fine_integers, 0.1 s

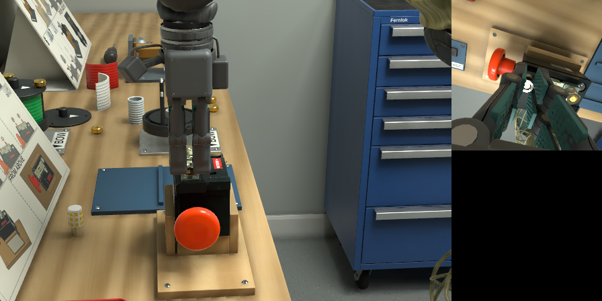R 793 11 152, 0 1 -100, -41 -91 -1, 12. Camera 1191 810 525, -46 -81 -38, -87 49 0
79273,1124,15170,-30583,6626,73,1249

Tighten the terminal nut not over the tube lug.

79289,1101,15175,-28081,13984,46,0
